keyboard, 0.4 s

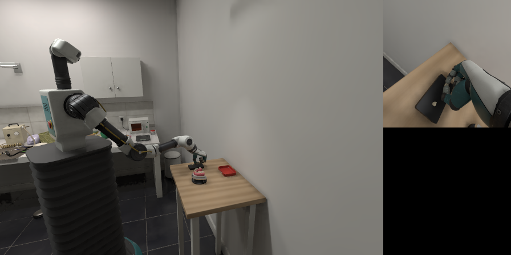R 47 562 1137, 2 100 2, 88 -3 47, 0, tips 18 34 106, 19 54 108, 6 44 68, -10 42 60, -21 40 54. Base. Camera 1441, -1 25 97, 100 2 0

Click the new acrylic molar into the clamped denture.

> r30 s6 e12 j5 index 0 -1 0 middle 0 0 -2
